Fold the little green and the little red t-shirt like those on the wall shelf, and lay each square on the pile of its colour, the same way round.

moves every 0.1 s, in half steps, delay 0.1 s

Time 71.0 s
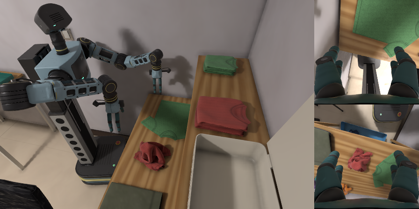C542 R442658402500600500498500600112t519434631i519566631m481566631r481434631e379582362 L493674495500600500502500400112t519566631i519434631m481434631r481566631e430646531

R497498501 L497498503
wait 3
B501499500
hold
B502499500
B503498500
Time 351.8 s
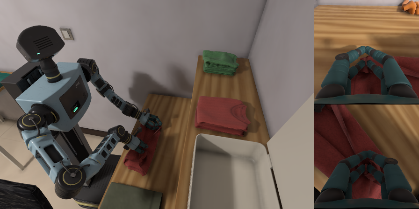C542 R472713396553583514555478419000t518497631i519506632m481507632r481492632e415648319 L492714439586547478475500403000t518502631i519493633m481490631r481507632e393688507

R515496496
R511496496
hold
R501500498498500499500
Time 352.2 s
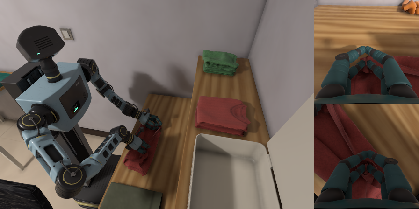C542 R474712395553583514555478419000t518497631i519506632m481507632r481492632e416647319 L492714439586547478475500403000t518502631i519493633m481490631r481507632e393688507

hold
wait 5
R497498501t501523484i500465473m500464473r500538473 Lt500477484i500536473m500535476r500465474
Rt501508493i500482487m500481487r500520487 Lt500492493i500519487m500519489r500482488
Rt500490499i500505497m500504497r500497497 Lt500511499i500496497m500498498r500505498
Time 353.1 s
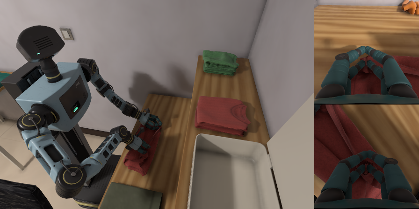C542 R474712395554583513555478420000t518497631i519506632m481507632r481491632e416647319 L492714439586547478475500403000t518502631i519493633m481490631r481507632e393688507

Rt500483500i500514499m500513499r500489499 Lt500516500i500487499m500490500r500513500
Rm500514500r500487500 Lt500515501m500488500r500514500
Rt500491501m500512501 Lm500490501
Rm500505501r500495501 Lm500496500r500505500
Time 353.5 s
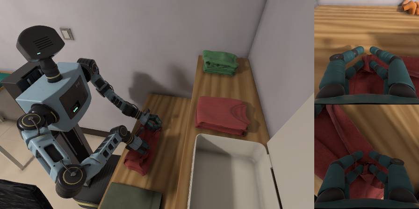C542 R474712395554583513555477420020t519481631i519517630m481518631r481482631e416647319 L492714439586547478476500403019t518518631i519483631m481481631r481518631e393688507

Rm500501500r500499500 Lr500501500
Lm500501500
Rm500499500
L497498501
R496498500
L495498502
R495498502
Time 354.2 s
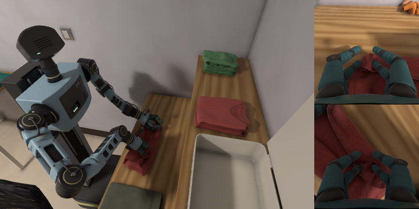C542 R474712395554583513555477420024t519480631i519520631m481520631r481480631e416647319 L492714439586547478476500403024t518520631i519480631m481480631r481520631e393688508

R493498501t500495500i500505500m500505500r500495500 L493496501t500505500i500495500m500495500r500505500
R489494504502500501500 L490494502
R486492503501500503500 L485492504
R482486505502500505500 L481490505
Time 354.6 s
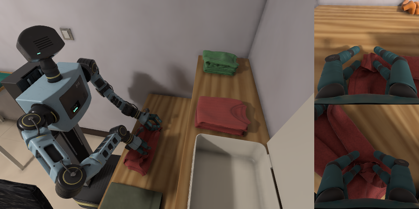C542 R473712395553584514555478420032t519476631i519524631m481524631r481476631e416647319 L491714440586547478475500403032t518524631i519476631m481476631r481524631e392688508

R481484505501500507500 L478490506
R481480505501500507500 L478486506
R484476502501500507500 L482482505501500503500
R488472497503500508500 L487476505502500505500e508494512
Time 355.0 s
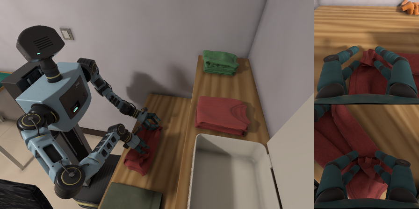C542 R470709396550585514556481419034t519475631i519525631m481525631r481475631e416646318 L488712441586547478476500403034t518525631i519475631m481475631r481525631e389687510

R491466492502500510500 L491472507502500510500e519492512
R489460484503500512500 L492464508504500515500e529492513
R489454480503500512500 L493458510505500519500e535492509
R490452478503500512500 L495456511506500522500e541494505
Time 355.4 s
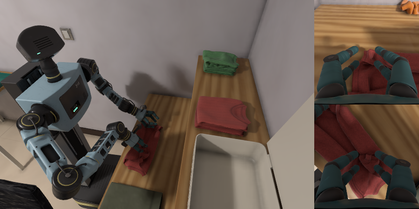C542 R468704394545588516557485419034t519475631i519525631m481525631r481475631e414642315 L486707442582553479476500403034t518525631i519475631m481475631r481525631e393686512

R490458478502500512500 L496462509506500522500e539496500
R493466482502500510500 L497470507505500518500
R494478489 L498478506503500512500
hold
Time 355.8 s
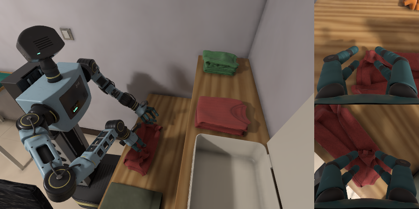C542 R467697391540590517558490419034t519475631i519525631m481525631r481475631e412638313 L486701443576562481476500403034t518525631i519475631m481475631r481525631e398685512

hold
hold
hold
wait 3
R499500502
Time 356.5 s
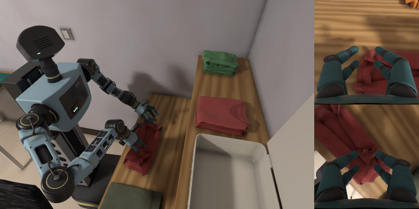C542 R467696390539590517558491419034t519475631i519525631m481525631r481475631e412638312 L486700444574564481476500403034t518525631i519475631m481475631r481525631e399685512

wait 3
R502500501499502502500t500506500i500495500m500494500r500506500 L503498499501500503500t500494500i500506500m500505500r500495500
R506500501501504503500t500503499i500497499m500496499r500504499 L508498497501500507500t500497499i500504499m500503499r500497499
R514502502501510503500t500511497i500484495m500483495r500517495 L516500494503500512500t500489496i500517494m500517495r500483495
R522504505502516505500t500505500i500496500m500495500r500504500 L522500490504500517500t500495500i500505500m500504500r500496500
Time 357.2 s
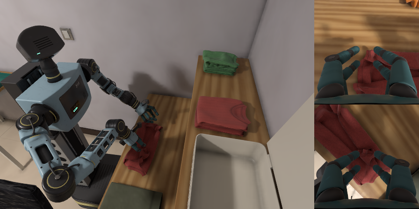C542 R467696391538591517557491418027t519479631i519522630m481521631r481479631e413638313 L487700443573566482476500403026t518521631i519479631m481478630r481522630e401686510

R530506506501522507500t500503501r500502501 L530500487506500522500t500498501m500502501r500498501
R534508506503526508500t500501501i500501502m500500502r500500502 L535500485506500527500t500499502i500499502m500500502r500500502
R538510508503528508500t500502500i500498501 L540500483507500529500t500498501i500501501
R541510507504530511500i500497501 L541500481508500532500t500496499i500505499m500505499r500495499
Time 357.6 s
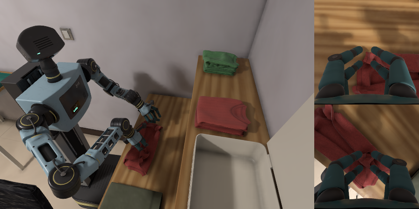C542 R473698391536592513546495411017t519484631i519517630m481515631r481484631e417639318 L492701441564575484476500403016t518516631i519484631m481484631r481516631e411686503

R541510505504532511500t500504499i500494498m500493498r500507498 L543498482508500532500t500486494i500521491m500520491r500480491
R542512503504532511500t500513495i500481492m500480491r500520491 L543498482508502532500t500496498i500505498m500505498r500495498
R539512501503532508500t500503499i500494498m500494498r500506498 L540500483507502529500t500492497i500512495m500512495r500488495
R537514501503530508500t500496502i500504502m500506502r500494502 L536500483506500527500t500506503i500491504m500492504r500507504
